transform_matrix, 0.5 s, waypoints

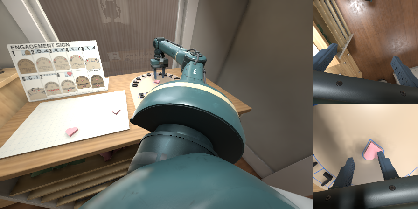R 257 -751 865, -1 1 -100, 79 61 0, 48. L 378 176 1136, 0 0 -100, 0 100 0, 110. Base. Head -72 40. Camera 56 -80 1195, 24 -73 -64, -95 -31 0
right matrix: -0.612 0.791 -0.010 0.257 0.791 0.612 0.010 -0.751 0.014 -0.002 -1.000 0.865; gripper: 0.048
left matrix: -1.000 -0.001 0.000 0.378 -0.001 1.000 -0.001 0.176 0.000 -0.001 -1.000 1.136; gripper: 0.110
base: 0.000 0.000 0.000
head: -1.253 0.701

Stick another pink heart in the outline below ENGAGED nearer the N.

right matrix: -0.599 0.800 -0.020 0.323 0.800 0.600 0.003 -0.590 0.015 -0.014 -1.000 0.883; gripper: 0.057
left matrix: -1.000 -0.001 0.000 0.378 -0.001 1.000 0.000 0.175 0.000 0.000 -1.000 1.136
